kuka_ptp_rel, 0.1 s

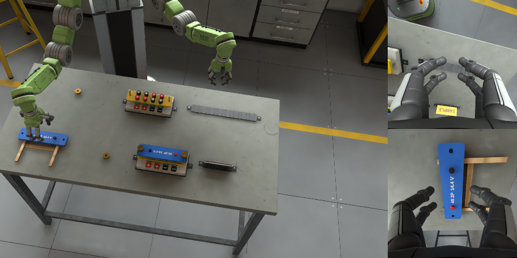R joints 30 40 8 62 124 143 119, 562 -473 79, -1 1 -100, 91 -42 -1, 68, tips 18 -42 146, 18 42 146, -18 42 146, -18 -42 146. L joints 20 10 62 46 104 165 -19, 540 363 155, 0 1 -100, 23 97 1, 22, tips 18 19 146, 18 -19 146, -18 -19 147, -18 19 146. Torso joints 751. Base. Camera 1589 -177 1548, -49 21 -84, 29 95 6

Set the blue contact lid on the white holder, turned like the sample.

R: PTP_REL {A1 0.01, A2 0.06, A3 -0.77, A4 -0.25, A5 1.31, A6 -1.84, A7 1.29}
R: GRIP(68.4)
L: PTP_REL {A1 0.05, A2 -0.15, A3 0.19, A4 0.00, A5 -0.02, A6 0.04, A7 -0.08}
